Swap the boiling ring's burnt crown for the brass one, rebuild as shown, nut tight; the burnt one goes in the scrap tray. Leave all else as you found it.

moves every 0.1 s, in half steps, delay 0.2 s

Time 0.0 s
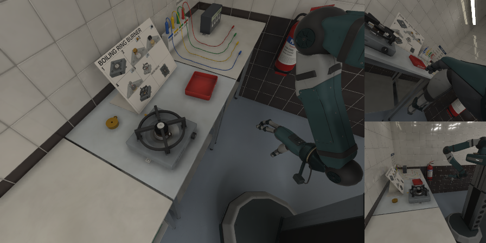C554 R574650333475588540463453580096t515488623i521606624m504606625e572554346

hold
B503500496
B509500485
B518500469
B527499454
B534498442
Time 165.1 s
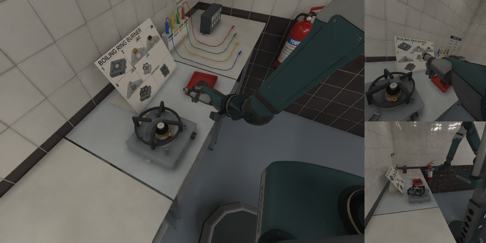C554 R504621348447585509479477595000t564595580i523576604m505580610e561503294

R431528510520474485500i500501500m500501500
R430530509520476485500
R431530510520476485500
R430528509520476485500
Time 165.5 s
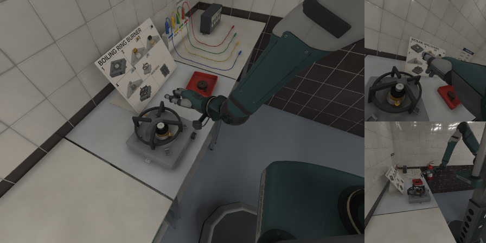C554 R491628351455589512459468585000t564595580i523580605m505584611e552509299

R430528509522476486500
R426532511521476488500
R420536512521478488500
R415540513517480490500
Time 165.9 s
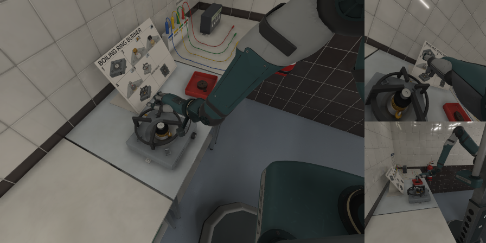C554 R476634353463591519441461571000t564595580i523580605m505584611e543518302

R412542513512484494500
R416540514507488497500
R427534512503492500500
R444526509
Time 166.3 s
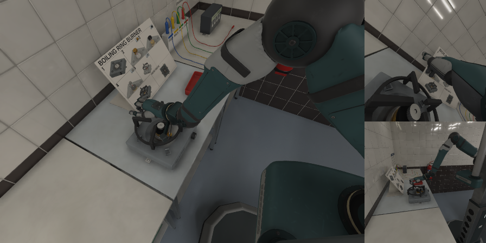C554 R459643357467591525429458556000t564595580i523580605m505584611e533530304

R459518505500498503500
R476510503
R490504500
hold
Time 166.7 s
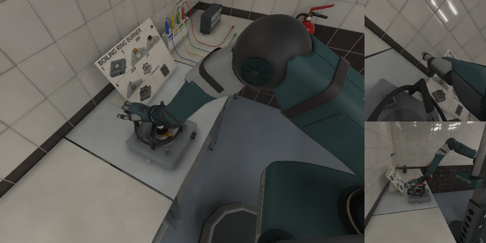C554 R446649359466591525426458553000t564595580i523580605m505584611e527540305

R501500498500500500500
hold
R502508501
R502520501
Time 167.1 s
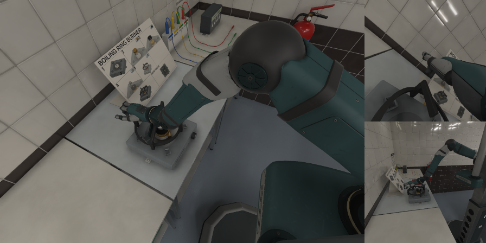C554 R445649359466591524426458553000t564595580i523580605m505584611e526541305

R502528501
R502528501
R503528500
R501524498
